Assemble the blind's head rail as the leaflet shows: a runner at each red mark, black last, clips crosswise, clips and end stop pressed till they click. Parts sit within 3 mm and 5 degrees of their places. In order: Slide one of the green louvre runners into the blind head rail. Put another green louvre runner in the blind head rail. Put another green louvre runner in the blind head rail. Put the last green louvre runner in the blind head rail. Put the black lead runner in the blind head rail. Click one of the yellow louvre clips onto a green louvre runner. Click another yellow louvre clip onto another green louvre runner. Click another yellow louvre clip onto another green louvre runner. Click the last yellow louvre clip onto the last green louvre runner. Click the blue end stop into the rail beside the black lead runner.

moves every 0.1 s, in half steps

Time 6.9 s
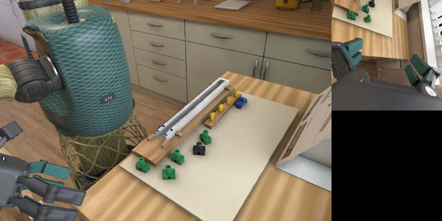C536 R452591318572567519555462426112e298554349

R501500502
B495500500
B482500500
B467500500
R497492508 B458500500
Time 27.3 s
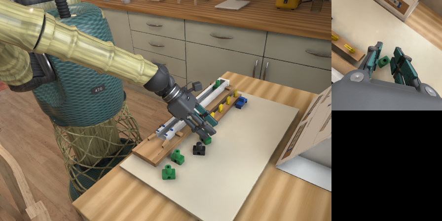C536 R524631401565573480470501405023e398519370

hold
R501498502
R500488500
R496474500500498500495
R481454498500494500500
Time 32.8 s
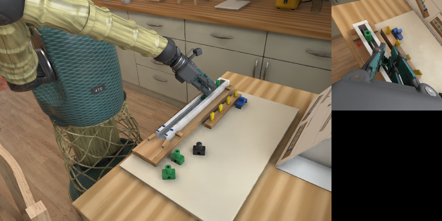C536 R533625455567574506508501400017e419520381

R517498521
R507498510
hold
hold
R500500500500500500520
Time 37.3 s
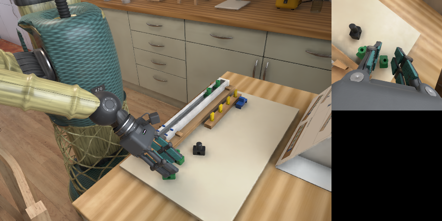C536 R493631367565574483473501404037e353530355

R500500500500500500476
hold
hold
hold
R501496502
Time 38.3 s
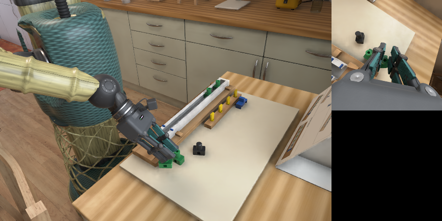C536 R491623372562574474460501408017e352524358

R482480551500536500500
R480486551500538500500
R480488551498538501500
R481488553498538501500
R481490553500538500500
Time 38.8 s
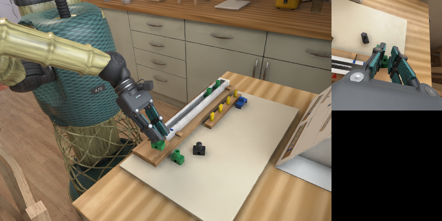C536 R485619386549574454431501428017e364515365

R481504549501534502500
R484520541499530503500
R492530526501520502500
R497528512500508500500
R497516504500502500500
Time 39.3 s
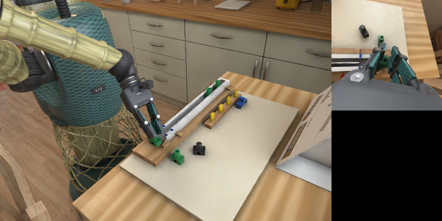C536 R482624394539574445418500442017e378511371

R500504500
hold
R500500500
R500502500
R504504505
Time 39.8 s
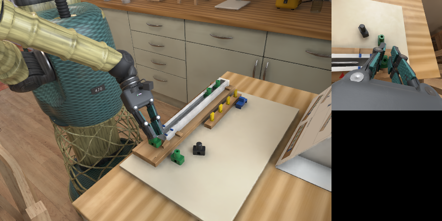C536 R483625394539574445418500442017e379511371

R509506509500502500500
R510506513
R511504515
R512500516
R512500516
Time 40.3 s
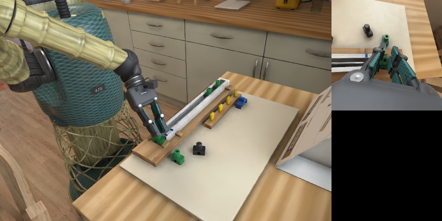C536 R486626397538574445418500443017e384511373

R511500515
R510500513
hold
hold
R500500500
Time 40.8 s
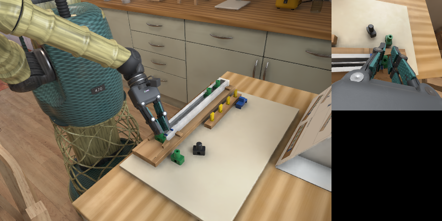C536 R487626399538574445418500443017e387511374

hold
R504500503500500500490
R509500509
R516500519
R522500527
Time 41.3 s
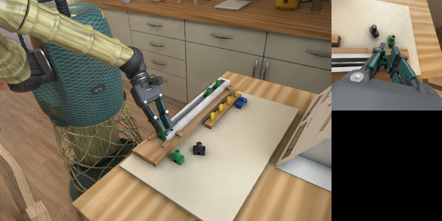C536 R490626402538574445418500443017e390510375

R527500534
R528500535
R531500536
R539500545
R545500554
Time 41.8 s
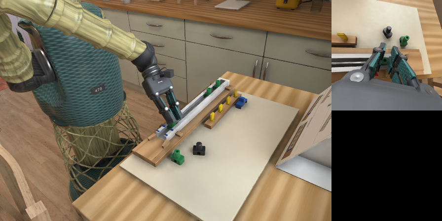C536 R499626413538574445418500443017e403510381

R551500560499500498500
R551500560
R551500560
R551500560
R551500560
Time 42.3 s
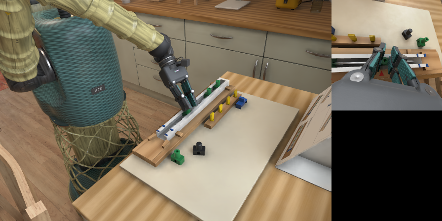C536 R513626430538574445418500443017e421510393

R548500559
R544500555
R537500545
R526500532
R518500520
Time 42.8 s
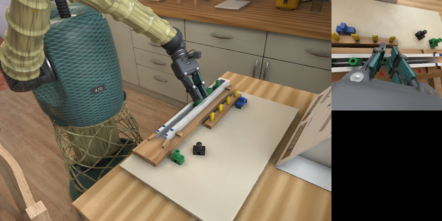C536 R523626442538574445418500443017e433512403

R509500509
hold
hold
hold
hold
R500500500500500500520
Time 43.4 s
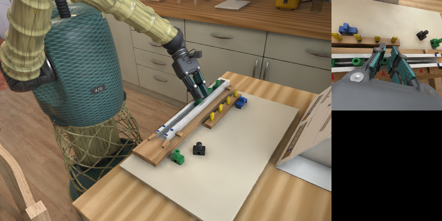C536 R524626443539574445418501443017e434513404

hold
hold
hold
R500492500
R499480498
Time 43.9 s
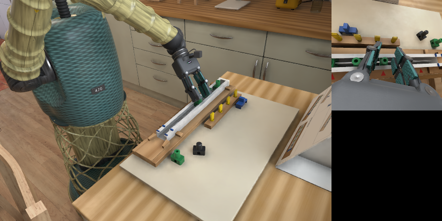C536 R524625443539574445418501443037e434512404

R491472482500496500500
R483468455500490500500
R473474429500482500500
R467492412501478502500
R463504404501476502500
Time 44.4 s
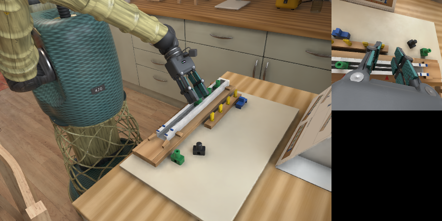C536 R518619428545574450425500434037e417510390

R463506400500476500500
R462504401500476500500
R460504402500476500500
R463506403500474500500
R463506403500474500500
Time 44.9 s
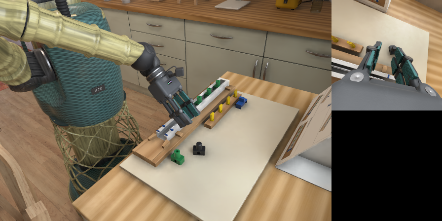C536 R508621401555574462443500418037e387517368

R464508406500478500500
R466510414500480500500
R477514438500484500500
R489520468500492500500
R497518488
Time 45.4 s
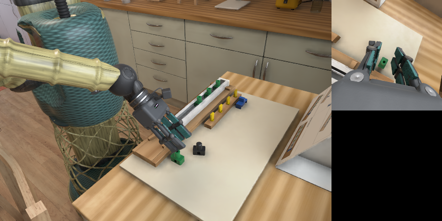C536 R500625381561574473458501409037e366526357

R499508498
hold
hold
hold
R503512501
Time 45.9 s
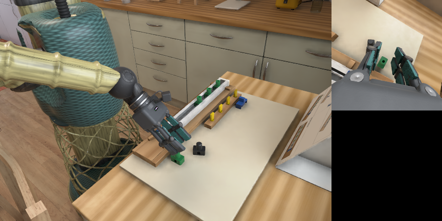C536 R500626381561574472458501409037e366526357

R502522499
R500528500
R501524502
R501514502
R500504500
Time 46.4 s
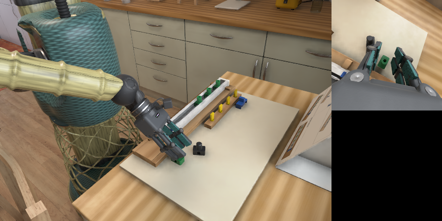C536 R500631381561574472458501409037e369530355

hold
hold
R501500502500500500476
hold
hold
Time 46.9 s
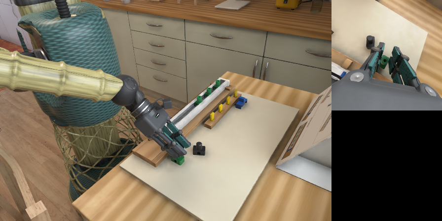C536 R500631381561574472458501409017e369530355

hold
R500498500
R500490500500500500495
R498478501
R489460510
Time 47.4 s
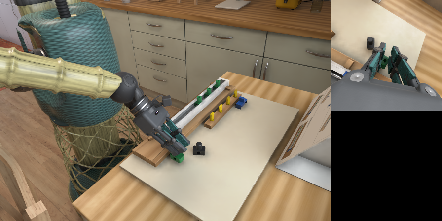C536 R500628381561574472458501409017e368529355

R478450519
R456458534
R440478546
R438498547
R448510540501500502500
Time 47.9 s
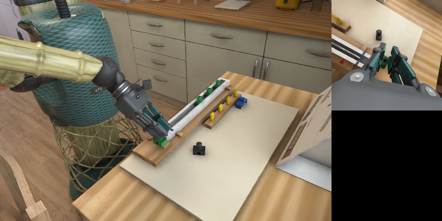C536 R486621392561574472458501409017e357523359

R470518525
R489520510
R498514501
hold
hold
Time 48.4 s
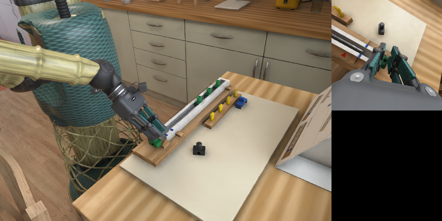C536 R483624394561575472458501409017e356524358

R501500502
hold
R503504505
R506506508
R510506513
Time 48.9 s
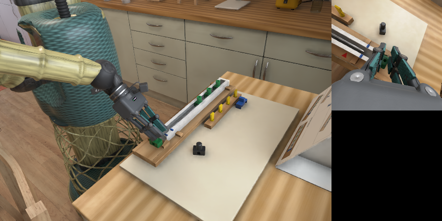C536 R484626395561575472458501409017e358524358

R511504515
R512502516
R512500516
R513500514
R512500512
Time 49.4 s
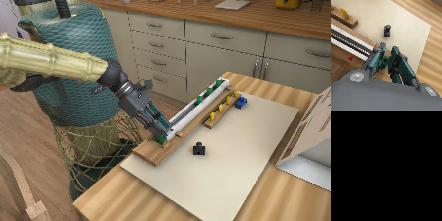C536 R488626399561575472458501409017e364523359

R506500508
hold
hold
hold
R510500511499500498490
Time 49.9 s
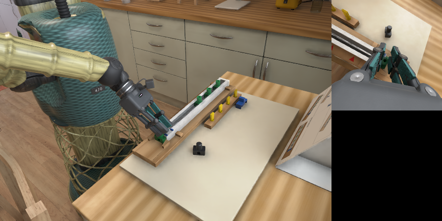C536 R488626400561574472458501409017e365523359

R517500521
R524500528
R526500532
R528500535
R531500536
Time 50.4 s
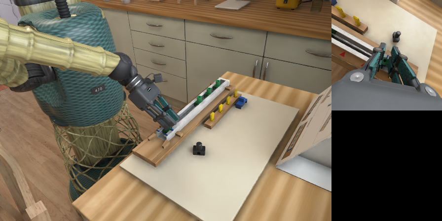C536 R495626408561574472458500409017e376521362

R539500545
R546500555
R549500561
R548500559
R545500552
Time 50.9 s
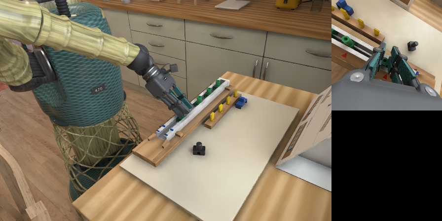C536 R508626423561574472458500409017e396519369

R537500545
R527500534
R518500520
R509500509
hold
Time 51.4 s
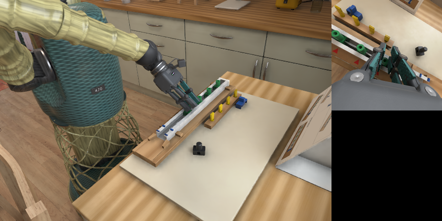C536 R513626430561574472458501409017e406518374

hold
hold
R500500500500500500520
hold
hold
hold
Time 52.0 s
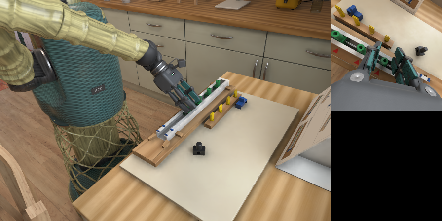C536 R513626430561574472458501409037e406519374

R500492500
R499482498
R502472481500496500500
R504468454500490500500
R507476426500484500500
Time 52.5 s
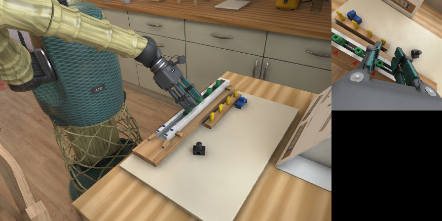C536 R514620425562574474461500408037e399517372

R510494409500478500500
R513506401500476500500
R512510395500476500500
R508510401500478500500
R507512412500480500500
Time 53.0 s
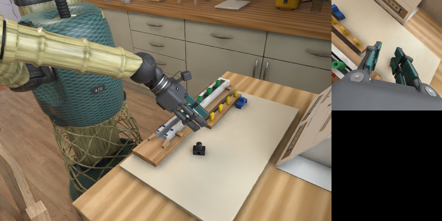C536 R517621398566574488482501402037e380525360

R507516435500484500500
R504522467
R502518490500498500500
R502508499
hold
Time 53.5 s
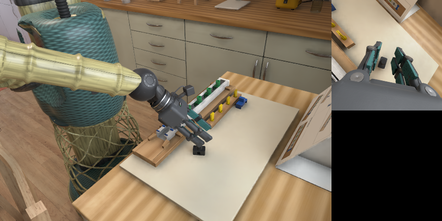C536 R518626389567574494490501401037e377529357

hold
R500506500
R500512500
R500520500
R501522502
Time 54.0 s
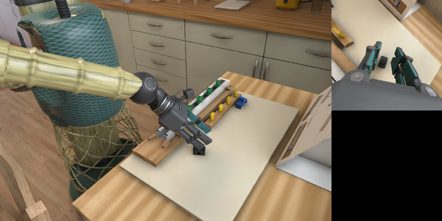C536 R518629389567574494489501401037e378530356

R501520502
R500514500
hold
R500502500
hold
hold
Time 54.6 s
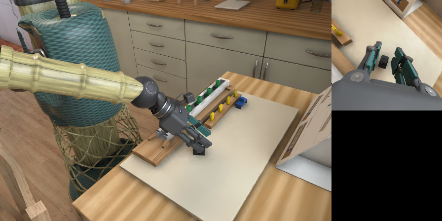C536 R518632389567574493489501401037e379533355

R500500500500500500476
hold
hold
hold
R501498502
R499488503500500500495
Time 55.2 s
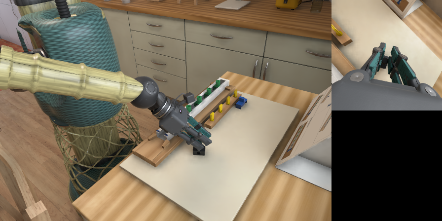C536 R518631389567574493489501401017e379533355

R496474502
R486456502500506500500
R469442504500514500500
R444448509500522500500
R426462513500530500500
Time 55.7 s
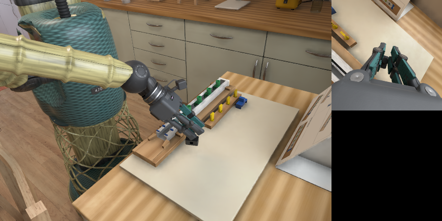C536 R510620390566574487479501402017e371525358

R420474514500534500500
R419482512498536501500
R419492512499534503500
R424504512501532502500
R443526510501526502500
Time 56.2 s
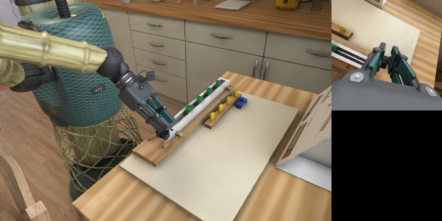C536 R488616393559574467450501413017e359519362

R465542506499516503500
R484542503498508501500
R495530503
R499514503
hold
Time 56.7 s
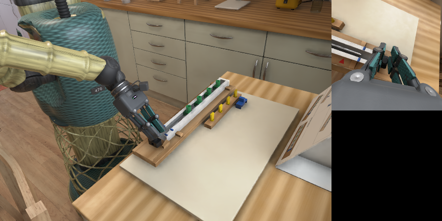C536 R483625394556574462443500418017e363521360

hold
hold
R504504503501500502500
R508508507
R510506513
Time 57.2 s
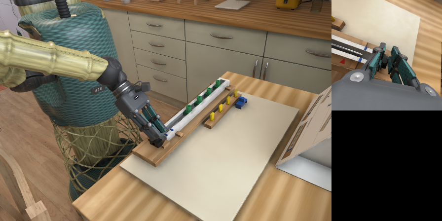C536 R484626395555574462443500418017e365521360

R511502515
R511500515
R514500515
R511500515
R510500513
